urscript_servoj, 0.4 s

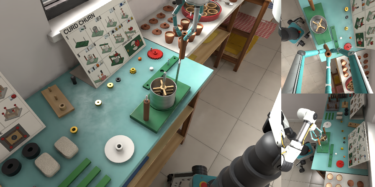R joints 75 92 -54 132 -84 105 -65, 300 -370 1093, 8 -10 -99, 25 -96 12, 18, tips 0 -16 199, 13 7 200, -13 9 198. Torso joints 393. Base. Camera 370 333 1556, 9 -64 -76, -99 -14 0
servoj([1.3021, 1.6144, -0.9339, 2.3027, -1.4619, 1.8277, -1.1392])
rq_move(229)
set_thumb([0.000, -0.016, 0.199])
set_index([0.013, 0.007, 0.200])
set_middle([-0.013, 0.009, 0.198])
set_torso([0.393])
set_base([0.000, 0.000, 0.0000])

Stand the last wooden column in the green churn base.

servoj([1.2878, 1.6111, -0.9461, 2.2994, -1.4806, 1.8092, -1.1412])
rq_move(251)
set_thumb([-0.001, -0.011, 0.198])
set_index([0.000, 0.005, 0.196])
set_middle([0.001, 0.001, 0.193])
set_base([0.000, 0.000, -0.0001])
